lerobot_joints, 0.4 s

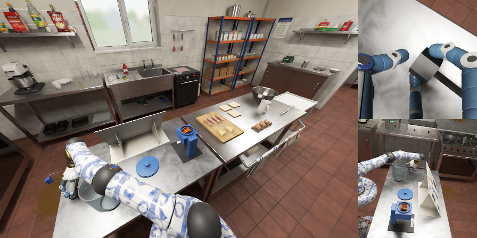R joints 134 -76 134 35 74 99 19, 484 443 51, -47 33 -82, 88 11 -46, 36, tips 0 -22 144, 26 11 146, -25 10 145. Torso joints 576. Base. Camera 16 109 714, 69 -39 -61, -49 -87 0
{"j1.pos": 134.3, "j2.pos": -76.0, "j3.pos": 134.3, "j4.pos": 34.9, "j5.pos": 74.1, "j6.pos": 99.3, "j7.pos": 19.1, "grip.pos": 25, "thumb_x.pos": 0.0, "thumb_y.pos": -21.8, "thumb_z.pos": 143.7, "index_x.pos": 26.4, "index_y.pos": 11.1, "index_z.pos": 145.7, "middle_x.pos": -25.4, "middle_y.pos": 10.4, "middle_z.pos": 145.3, "t1.pos": 575.8, "forward.pos": 0.0, "left.pos": 0.0, "turn_left.pos": 0.0}

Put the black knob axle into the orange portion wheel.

{"j1.pos": 134.5, "j2.pos": -74.4, "j3.pos": 133.9, "j4.pos": 34.0, "j5.pos": 74.0, "j6.pos": 101.2, "j7.pos": 20.6, "grip.pos": 15, "thumb_x.pos": 0.0, "thumb_y.pos": -21.4, "thumb_z.pos": 143.3, "index_x.pos": 15.3, "index_y.pos": 8.7, "index_z.pos": 142.1, "middle_x.pos": -15.1, "middle_y.pos": 8.9, "middle_z.pos": 142.1, "t1.pos": 575.8, "forward.pos": 0.0, "left.pos": 0.0, "turn_left.pos": 0.0}
